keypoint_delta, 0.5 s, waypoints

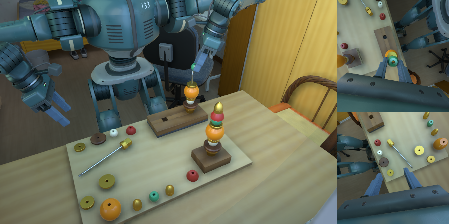R -304 432 537, 41 91 11, 26 0 -97, 59. L 99 374 733, -34 94 2, 7 0 100, 28. Base. Camera 1404, 0 62 79, 100 0 0

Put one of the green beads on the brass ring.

R500500500 L492521501499499489500499509
